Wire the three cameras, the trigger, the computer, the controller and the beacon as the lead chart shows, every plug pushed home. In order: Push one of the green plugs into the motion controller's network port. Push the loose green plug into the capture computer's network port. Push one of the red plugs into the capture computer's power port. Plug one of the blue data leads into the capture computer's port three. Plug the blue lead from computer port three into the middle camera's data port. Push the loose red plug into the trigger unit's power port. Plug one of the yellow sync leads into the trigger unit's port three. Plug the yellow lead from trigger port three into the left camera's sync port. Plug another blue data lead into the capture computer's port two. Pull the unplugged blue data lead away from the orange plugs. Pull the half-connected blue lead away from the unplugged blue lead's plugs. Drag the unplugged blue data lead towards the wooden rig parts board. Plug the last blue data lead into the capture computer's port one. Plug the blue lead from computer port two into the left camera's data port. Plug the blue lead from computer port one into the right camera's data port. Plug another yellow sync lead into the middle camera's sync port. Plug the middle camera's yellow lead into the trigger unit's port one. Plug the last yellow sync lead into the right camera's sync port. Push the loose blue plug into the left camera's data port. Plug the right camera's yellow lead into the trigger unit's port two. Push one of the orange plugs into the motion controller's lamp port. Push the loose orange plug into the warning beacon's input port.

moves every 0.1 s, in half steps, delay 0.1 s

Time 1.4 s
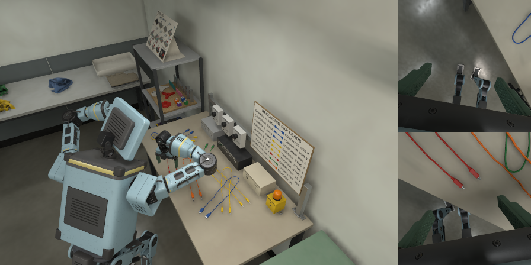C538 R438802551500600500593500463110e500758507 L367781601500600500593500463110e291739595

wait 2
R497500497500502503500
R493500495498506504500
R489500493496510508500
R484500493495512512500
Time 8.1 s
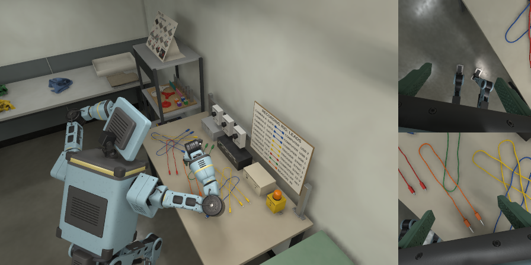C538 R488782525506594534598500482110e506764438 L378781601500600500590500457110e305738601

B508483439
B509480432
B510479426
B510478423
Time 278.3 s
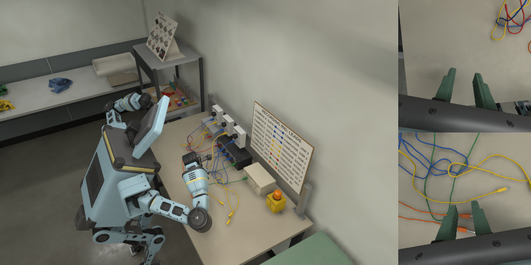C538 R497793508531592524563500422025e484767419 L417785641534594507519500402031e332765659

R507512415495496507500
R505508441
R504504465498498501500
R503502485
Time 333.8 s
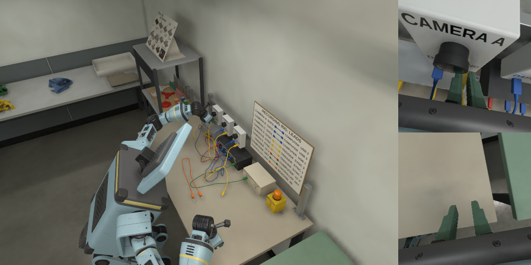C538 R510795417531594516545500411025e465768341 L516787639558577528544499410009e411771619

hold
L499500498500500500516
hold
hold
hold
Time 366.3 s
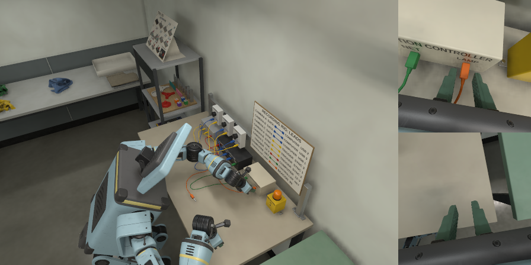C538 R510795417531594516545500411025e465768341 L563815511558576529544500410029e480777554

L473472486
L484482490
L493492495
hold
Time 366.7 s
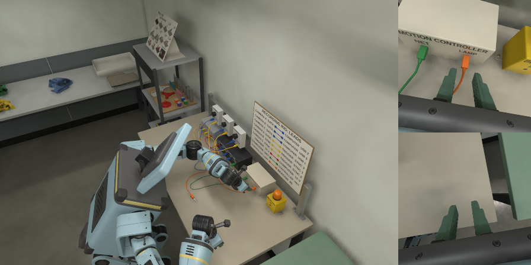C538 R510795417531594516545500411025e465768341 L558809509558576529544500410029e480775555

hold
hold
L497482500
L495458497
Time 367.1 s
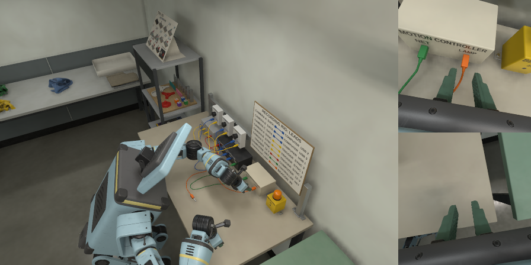C538 R510795417531594516545500411025e465768341 L558808509558576529544500410029e480774555

L490426498e501458502
L483408499498502501500e500446506
L465412517498504504500e490454532
L443432538498508507500e481470561
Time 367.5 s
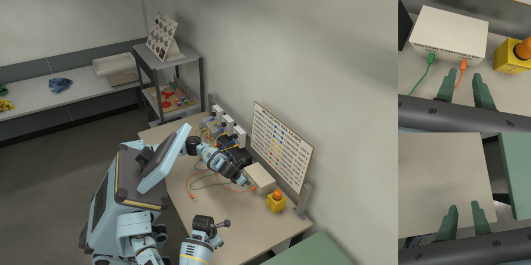C538 R510795417531594516545500411025e465767341 L553791510558577527542500409029e479765557

L427462556498512507500e470488586
L419486566498514510500
L416500571498514513500
L416502571498514513500
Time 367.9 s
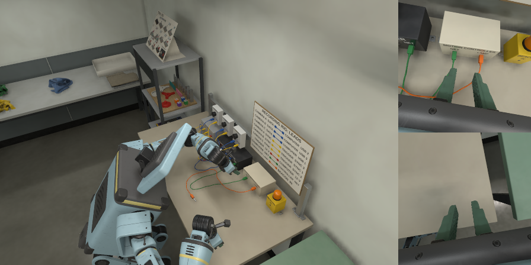C538 R510795417531594516545500411025e465767341 L537786523555581520533501406029e472765577

L416504571498514510500
L416504571498514510500e435508584
L415502572498514513500e425502585
L413502571498514513500
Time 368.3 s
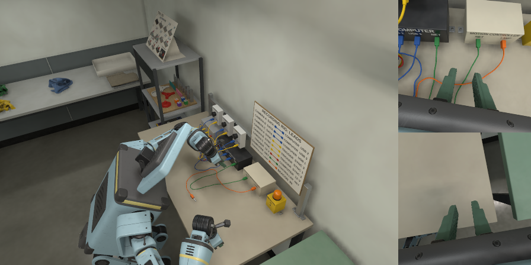C538 R510795417531594516545500411025e465768341 L519786538552585513523502403029e458766595

L413504571498514513500
L413504571498514513500
L413502571496514511500
L415502570496514511500
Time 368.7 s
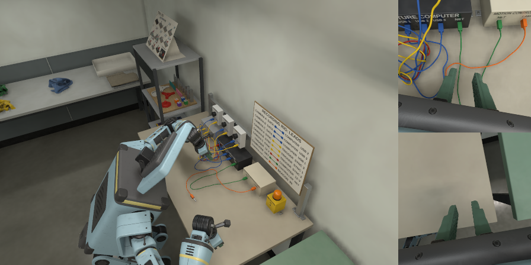C538 R510795417531594516545500411025e465768341 L503786551547588508513502401029e444768607

L415502572498514513500
L415502572499514511500
L413504571498514510500
L415506570498514510500
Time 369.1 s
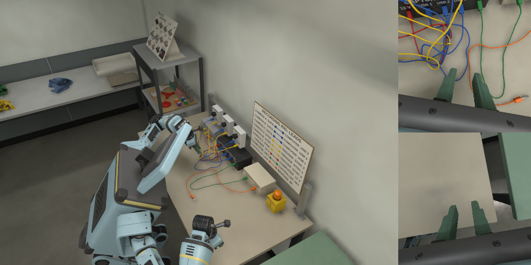C538 R510795417531594516545500411025e465768341 L485787567541591502503501400029e420768618

L422522563498512510500
L436536554499508508500
L454534539501504504500
L474522522501502502500
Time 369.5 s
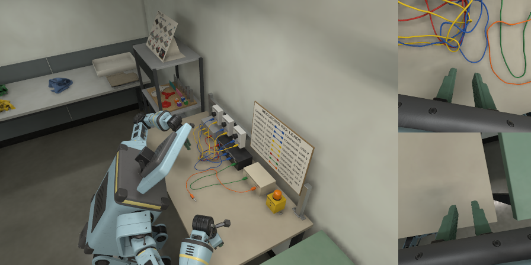C538 R510795417531594516545500411025e465768341 L469793580535594498495500400029e388765619

L489512509
L497504503
L498502501498500501500
L500500500
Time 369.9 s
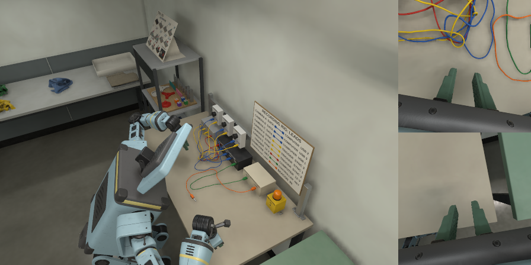C538 R510795417531594516545500411025e465768341 L468794581535594498494500400029e384765619

L500500500500500500500
B499501501
B496505507
B489511517
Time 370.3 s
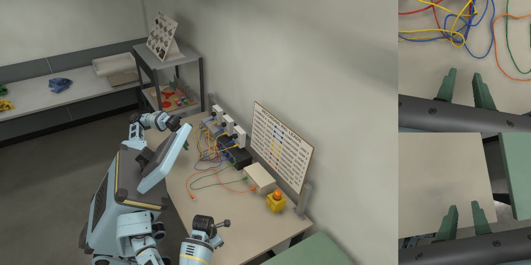C538 R510795418530594516546500411025e465768342 L466794582534594498495500400029e383765620

B480519529
B473525539
B469529545
B468530547
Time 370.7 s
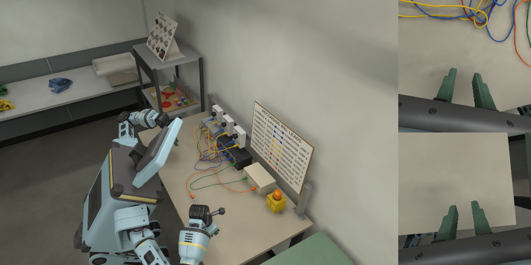C538 R502795438529594519555500416025e467768358 L442794597535594502506500400029e355765625

B470529544
B474525539
B480519530
B488511519
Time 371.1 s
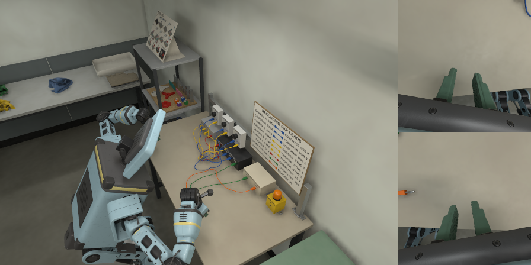C538 R491795460526594522564500423025e466768375 L412794611535594506517500401029e323765628

hold
hold
hold
hold
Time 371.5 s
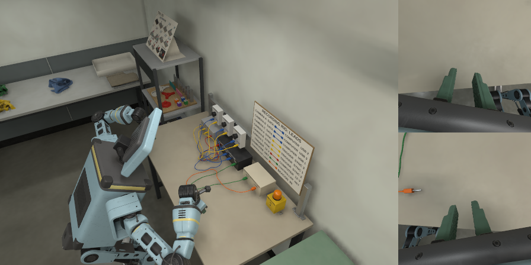C538 R491795461526594523565500424025e466768377 L410794611534594506518500402029e320765628

hold
hold
hold
R496498520500504500504
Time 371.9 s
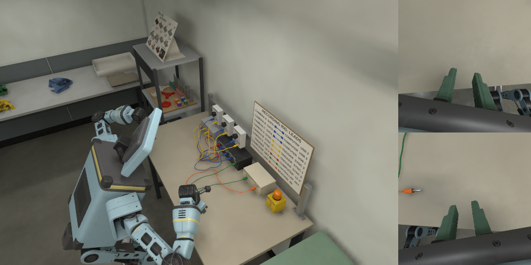C538 R491795461526594523565500424025e466768377 L410794611534594506518500402029e320765628

R490496537502510499500
R487498553502520496500
R487500556499530493500
R489504546499534493500
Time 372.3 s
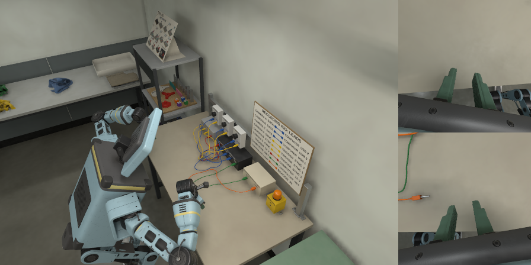C538 R488795471531593519554499416029e476768388 L410794611534594506518500402029e320765628

R493508532499536493500
R497510524498538494500e532488557
R497510524498538491500e528472555
R495508525498536491500e524462556
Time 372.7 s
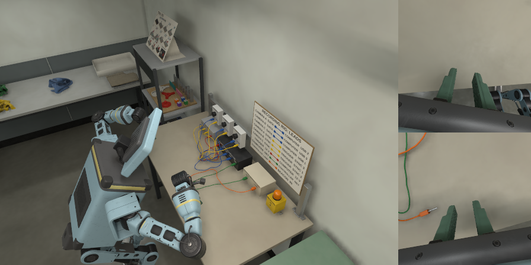C538 R487797477540591508529496404029e483765401 L410794611534594506518500402029e320765628

R494510524499536493500e520460554
R494510524499538493500e515452558
R494510524499538493500e512448563
R494508524498536494500e507446564
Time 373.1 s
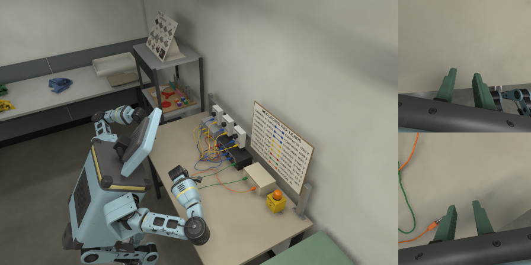C538 R486799483546589495501494400029e487755414 L410794611534594506518500402029e320764628

R493508522498536494500e503448566
R491508523499536493500e499448567
R491510523499536493500e494448568
R493510522498536491500e490446566
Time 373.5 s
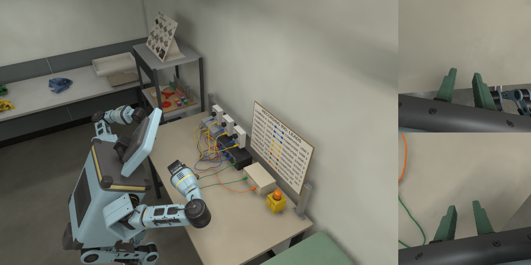C538 R485801488547586481474492404029e487744428 L410794611534594506518500402029e320765628

R493508522499538493500e490462566
R491508523499538493500e492476565
R491508523499536493500e488476566
R491510523499536493500e486480564
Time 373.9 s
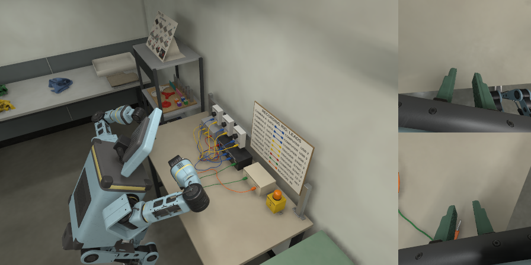C538 R483803493544583467448494415029e485737442 L410794611534594506518500402029e320765628

R489510525499536493500e489490559
R489510525498536494500e484484558
R489510525498536494500e481484558
R489508525499536493500e486496551
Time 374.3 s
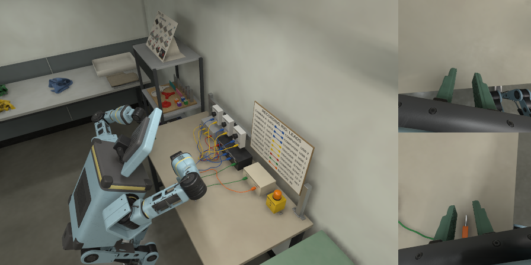C538 R481805498537581454427495432029e482734454 L410794611534594506518500402029e320765628

R488510523499536493500e483496551
R489512525499536493500e477490553
R487514532499536493500e473490557
R483524545498532494500e458488577
